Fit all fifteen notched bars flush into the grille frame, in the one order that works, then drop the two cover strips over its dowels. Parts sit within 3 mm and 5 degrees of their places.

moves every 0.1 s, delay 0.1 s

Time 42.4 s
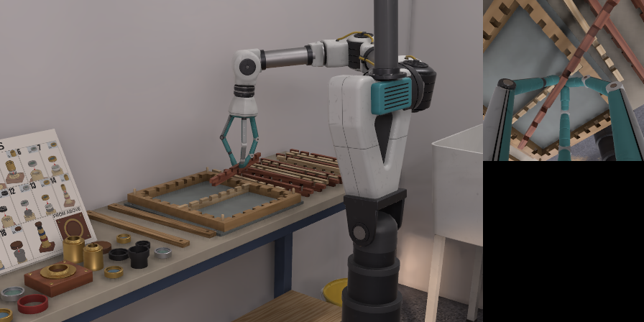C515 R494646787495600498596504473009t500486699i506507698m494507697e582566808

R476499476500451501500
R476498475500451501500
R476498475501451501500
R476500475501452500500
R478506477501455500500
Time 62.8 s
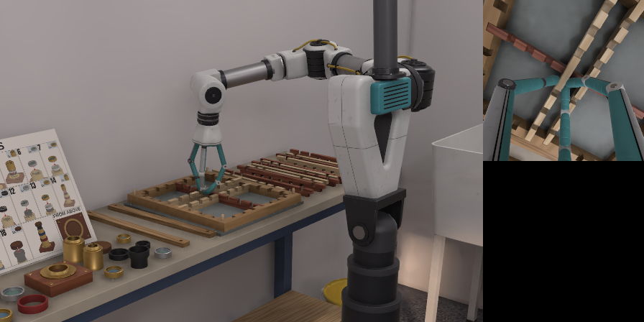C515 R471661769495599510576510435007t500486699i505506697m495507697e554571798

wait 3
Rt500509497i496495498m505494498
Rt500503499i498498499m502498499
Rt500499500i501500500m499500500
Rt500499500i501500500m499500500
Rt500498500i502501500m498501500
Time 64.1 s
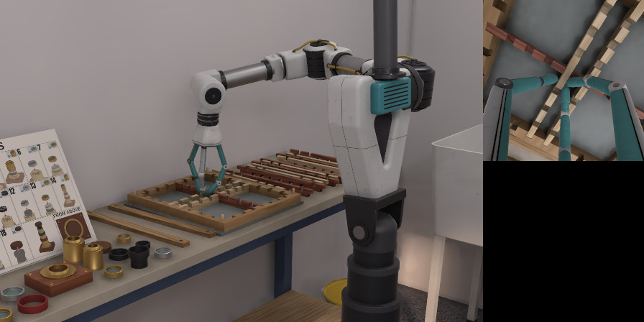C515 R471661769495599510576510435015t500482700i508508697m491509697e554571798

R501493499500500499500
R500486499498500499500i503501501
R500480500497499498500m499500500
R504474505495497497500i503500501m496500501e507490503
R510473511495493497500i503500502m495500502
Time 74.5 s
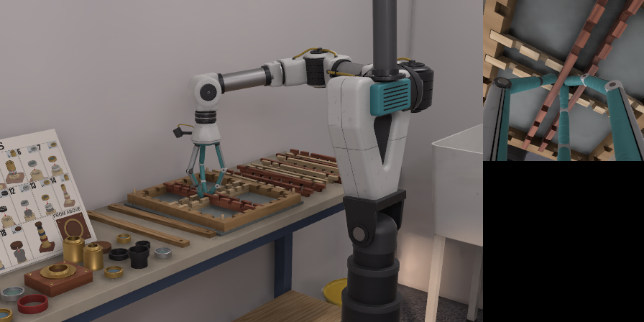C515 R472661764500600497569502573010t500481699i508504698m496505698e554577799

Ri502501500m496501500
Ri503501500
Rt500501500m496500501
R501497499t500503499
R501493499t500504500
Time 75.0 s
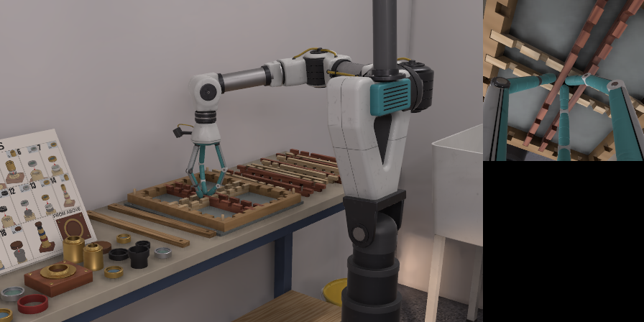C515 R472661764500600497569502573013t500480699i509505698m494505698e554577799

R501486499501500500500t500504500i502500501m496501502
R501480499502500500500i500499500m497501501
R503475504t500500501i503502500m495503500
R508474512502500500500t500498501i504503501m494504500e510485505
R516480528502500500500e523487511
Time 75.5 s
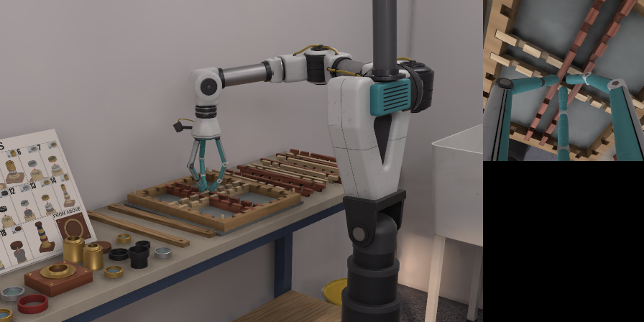C515 R473654766500600498569501573019t500483699i513507698m487508699e555573799

R525487544i502502501e535491516
R534495561502500500500
R540498572
R544499578
R545500579
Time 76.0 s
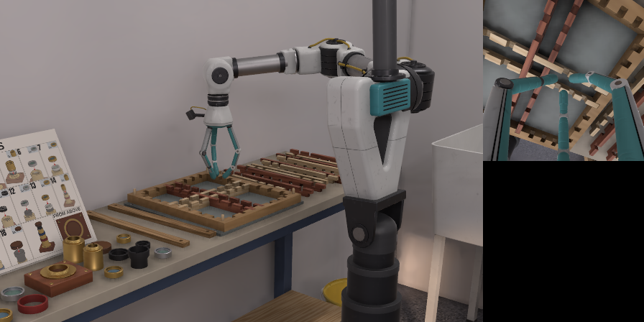C515 R485651788500600500569500573023t500483700i515508699m485509699e572571806

R542505574500500500500
R537512566
R529518551
R520520536
R512515520
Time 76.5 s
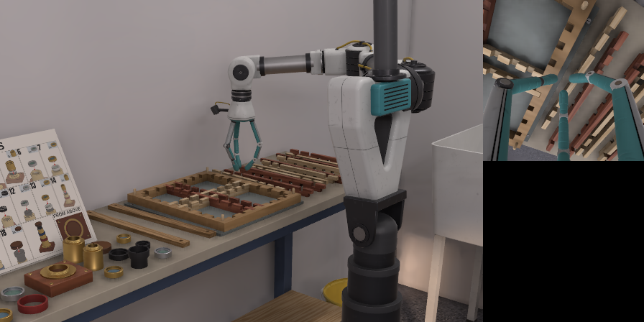C515 R498655812500600500569500573023t500483700i515508699m485509699e587574810

hold
hold
hold
hold
hold
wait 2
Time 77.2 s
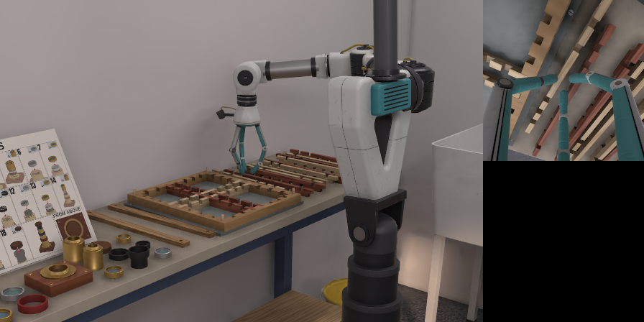C515 R500658816500600500569500573023t500483700i515508699m485509699e589575810

R499498498
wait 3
R500499498
hold
hold
R500504499
R500509499
R501513499e499504500
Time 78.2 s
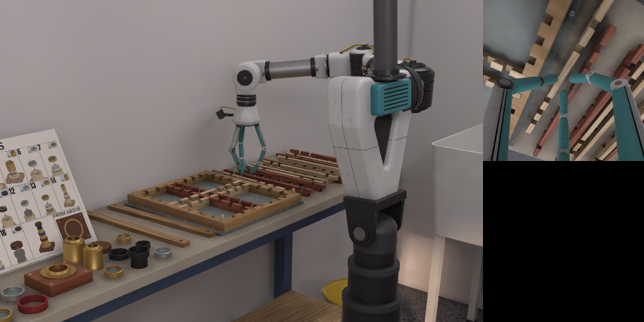C515 R500659816500600500569500573023t500483700i515508699m485509699e588576810

R500513499
R500511499
R500508499
R501506499
hold
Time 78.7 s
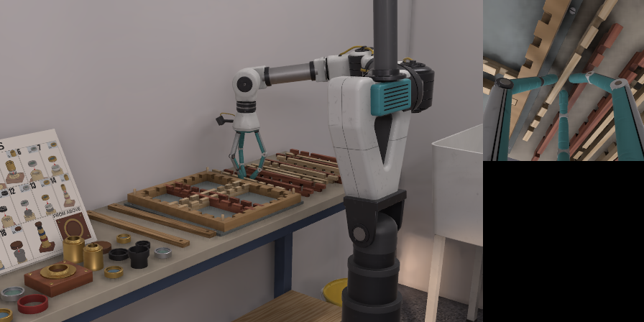C515 R500664816500600500569500573023t500483700i515508699m485509699e588577810

hold
R500499498
Rt500505500i496498500m504497500
hold
Rt500505500i496498500m504497500
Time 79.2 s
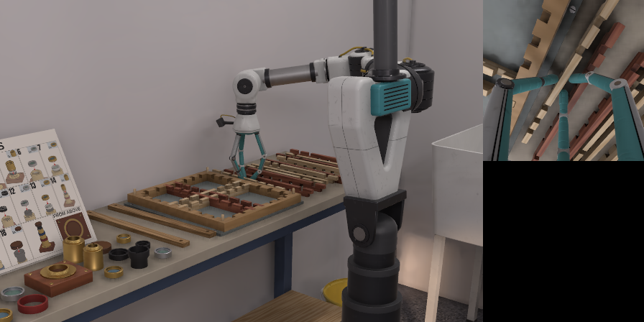C515 R500664816500600500569500573017t500485700i513508700m487508700e588577810

Rt500500499i496497500m499500500
Ri496497500m499500500
Ri495497500
Rt500504499i498498499m504498499
Rt500509498i494495497m509495497
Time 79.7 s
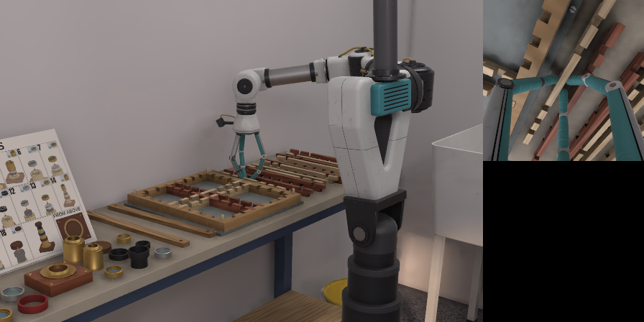C515 R500665816500600500569500573015t500484699i509506700m487508700e588577810

Rt500513496i490492494m514492494
Ri489491494m510492495
R500497499t500512496i492490496m505492498
R500494499t500511497i494490497m502492499
R500489499
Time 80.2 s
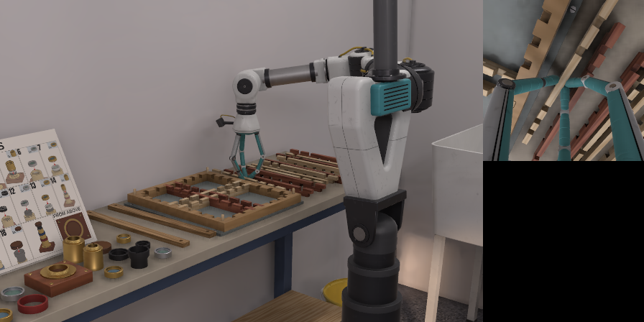C515 R500664816500600500569500573008t500486699i505506698m494506698e588577810

R500482498t500511496i491492496m508493496
R500476498
R500471498
R501471499
R501472499
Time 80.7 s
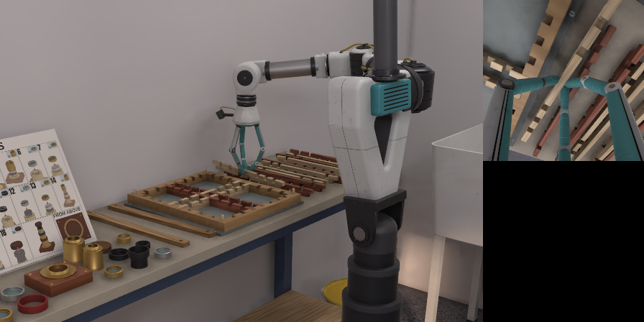C515 R500655816500600500569500573007t500486699i504506698m495506698e588574810

R500478499
R500486498
hold
hold
Ri493491496
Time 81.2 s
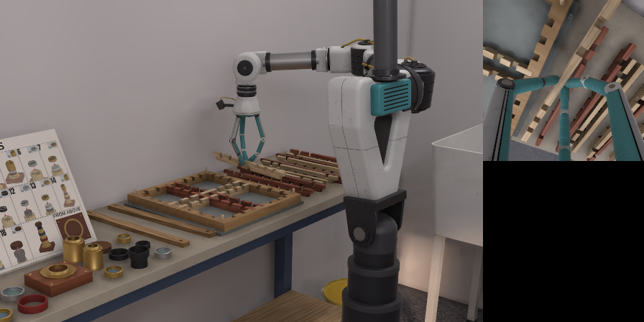C515 R500651816500600500569500573007t500486699i504506698m495506698e589572810

hold
hold
R499493494499497500500
R497487488498492501500
R494485477496482501500
R491487465496472501500
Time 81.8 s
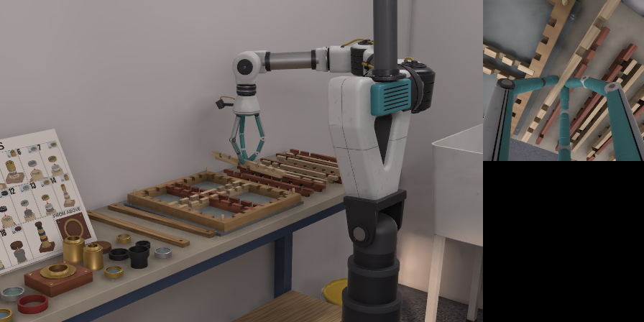C515 R499649814500600499565501576007t500486699i505506698m495506697e589571810

R487492454495462500500
R484495445496456500500e480501497
R483497440497452500500e472498495
R483498437498450500500
R483498436499449499500
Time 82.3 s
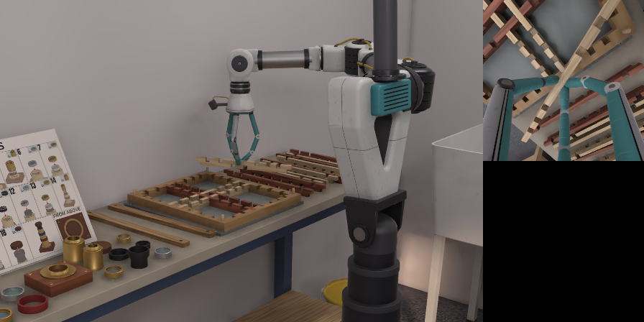C515 R494647793502600494512506599007t500486699i505506698m495506697e580570808

R483499435499449499500
R483499436500449500500
R483500437499450500500
R484506441500454500500
R486513447500459500500i493490496m506493497
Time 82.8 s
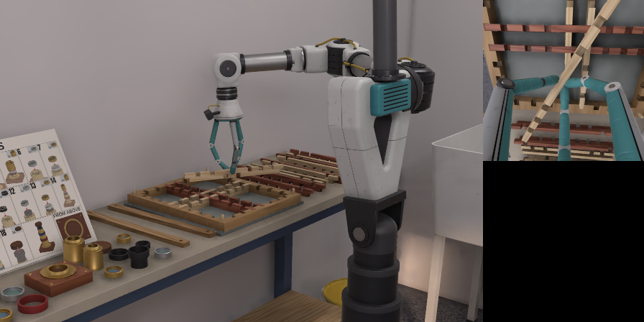C515 R488647771506600496452507588007t500486699i505506698m495506697e565571804

R489518459500468500500
R493519470500477500500
R496514483499487500500
R498508491
hold
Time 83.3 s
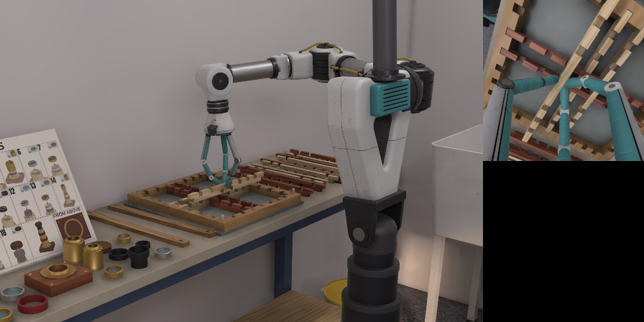C515 R484653758507600498423507564007t500486699i505506698m495506697e557574800

hold
hold
R500503500
R500507500501501500500
R500511500
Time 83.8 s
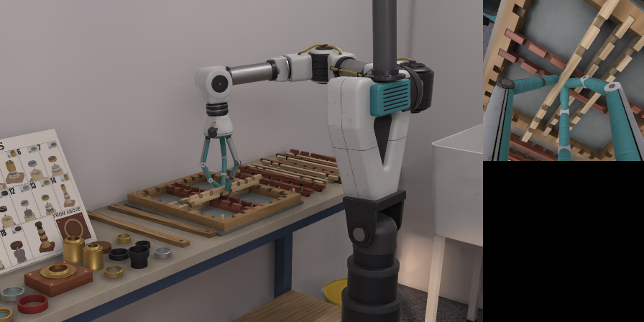C515 R484655758507600498423507564007t500486699i505506698m495506697e557575800

R500512499
R500511499
R500510499
R500508499
R500507499
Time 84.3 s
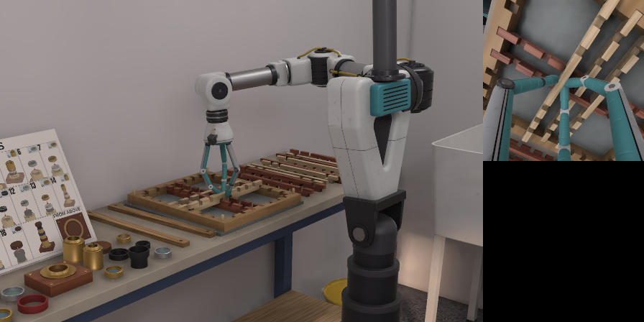C515 R484660758507600498424507564007t500486699i505506698m495506697e557577800

R500505498
R500504498
hold
hold
R500500499
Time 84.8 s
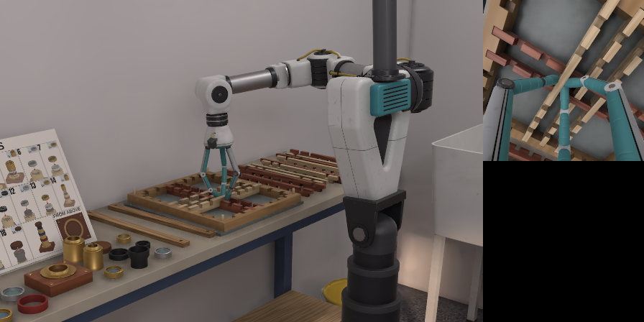C515 R484661758507600498424507564007t500485699i504505698m494505697e557578800

Ri494490496m506492497
hold
hold
Rt500506498i497495498m503496498
Rt500501500i500501500m500501500
Rt500499500i501501500m499501500
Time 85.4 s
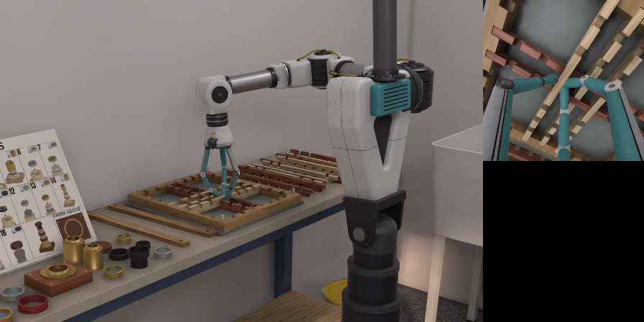C515 R484661758507600498424507564009t500484699i504506697m494506697e557578800

Rt500499500i502501500m498501500
Rt500498499i503501500m498501500
Rt500498500i504501501m497501501
Rt500498500i504502501m496502501
Rt500500501i505502501
R500498498t500502500m495502501
R500495499i505502502
R500490499i505502502m495502501e502493501
